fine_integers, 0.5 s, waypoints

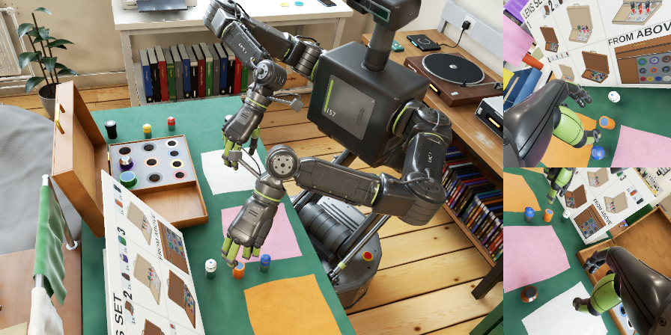R 454 -49 916, -1 1 -100, 99 15 -1, 55, tips 15 12 124, 24 82 126, 7 82 126, -10 40 66, -21 39 59. L 628 155 888, 0 -1 -100, -96 -28 0, 50, tips 15 -14 124, 24 -79 126, 6 -79 125, -10 -40 66, -21 -39 59. Base. Camera 991 526 1635, -51 -51 -69, -76 65 8
45449,-4866,91607,-20420,-23692,0,5472,1527,1201,12446,2372,8154,12560,667,8191,12577,-994,4032,6614,-2098,3921,5940,62778,15479,88772,25105,-18829,113,4987,1499,-1412,12429,2392,-7888,12555,608,-7909,12541,-993,-4009,6623,-2120,-3924,5923,0,0,0

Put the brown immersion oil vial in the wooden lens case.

40266,1551,90401,-19725,-24212,74,5479,1562,1227,12448,2369,8171,12561,664,8195,12573,-997,4030,6610,-2099,3805,5774,62786,15490,88776,25118,-18851,143,4931,1516,-1416,12393,2390,-7823,12553,589,-7917,12543,-1005,-4017,6576,-2060,-3930,5994,0,0,0
